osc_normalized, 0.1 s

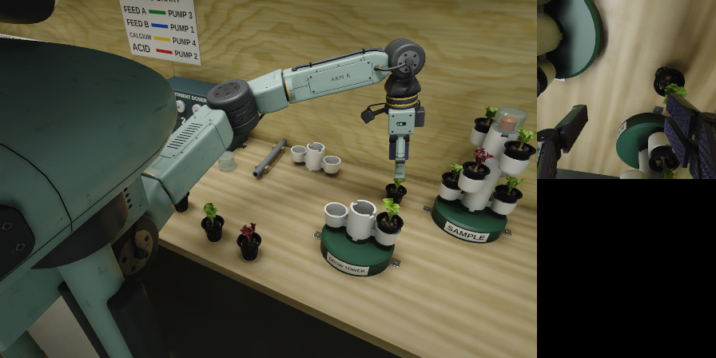R 707 -423 179, -1 -17 -99, 100 4 -2, 80. Base. Camera -35 -355 606, 77 28 -57, 33 -94 -1

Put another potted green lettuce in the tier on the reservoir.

[0.117, -0.004, -0.061, 0.016, -0.001, -0.002, -0.33, 0.000, 0.000, 0.000]
